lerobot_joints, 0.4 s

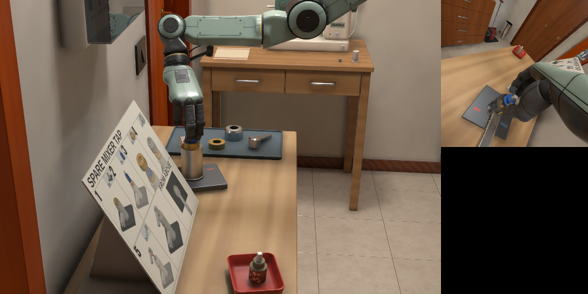R joints -24 50 40 36 -99 -102, 605 354 147, 0 0 -100, -63 78 0, 33, tips 19 30 148, 31 82 150, 8 82 149, -14 50 74. Torso joints 785. Base. Camera -116 1730 790, 38 -83 -41, -91 -42 0
{"j1.pos": -23.7, "j2.pos": 49.5, "j3.pos": 40.4, "j4.pos": 36.0, "j5.pos": -99.2, "j6.pos": -102.5, "grip.pos": 28, "thumb_x.pos": 19.3, "thumb_y.pos": 30.3, "thumb_z.pos": 148.4, "index_x.pos": 31.3, "index_y.pos": 81.9, "index_z.pos": 149.8, "middle_x.pos": 7.9, "middle_y.pos": 82.0, "middle_z.pos": 149.5, "ring_x.pos": -13.5, "ring_y.pos": 50.1, "ring_z.pos": 74.0, "t1.pos": 785.3, "forward.pos": 0.0, "left.pos": 0.0, "turn_left.pos": 0.0}

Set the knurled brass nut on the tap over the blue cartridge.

{"j1.pos": -22.2, "j2.pos": 46.6, "j3.pos": 55.1, "j4.pos": 37.8, "j5.pos": -107.4, "j6.pos": -93.8, "grip.pos": 49, "thumb_x.pos": 19.2, "thumb_y.pos": 17.8, "thumb_z.pos": 148.4, "index_x.pos": 30.5, "index_y.pos": 94.8, "index_z.pos": 149.8, "middle_x.pos": 7.9, "middle_y.pos": 94.9, "middle_z.pos": 149.5, "ring_x.pos": -13.5, "ring_y.pos": 48.1, "ring_z.pos": 79.0, "t1.pos": 785.3, "forward.pos": 0.2, "left.pos": 0.0, "turn_left.pos": 0.0}
